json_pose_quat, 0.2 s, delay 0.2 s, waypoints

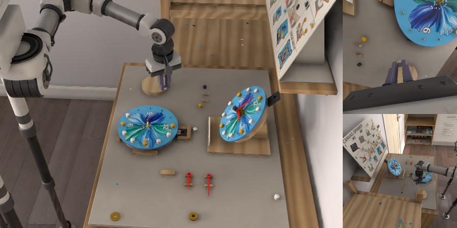R 613 231 87, 1 1 -100, -90 -44 -2, 13. Base. Camera 658 -942 1089, -1 72 -70, 100 1 -1
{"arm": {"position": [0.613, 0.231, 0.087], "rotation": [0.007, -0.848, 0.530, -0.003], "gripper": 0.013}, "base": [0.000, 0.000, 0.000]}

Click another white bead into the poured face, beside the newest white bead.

{"arm": {"position": [0.544, 0.167, 0.083], "rotation": [0.000, -0.848, 0.530, -0.003], "gripper": 0.001}}
